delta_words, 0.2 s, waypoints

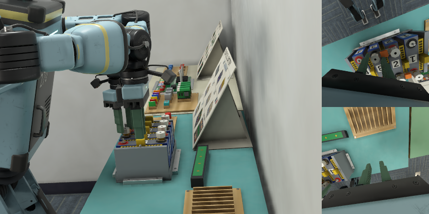R -81 364 1143, 0 100 -2, -9 -2 -100, 24. L -144 438 1432, 0 100 0, 62 0 79, 33. Base. Camera 572, -2 26 97, 100 9 0

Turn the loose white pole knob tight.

R right 0 L ccw 27
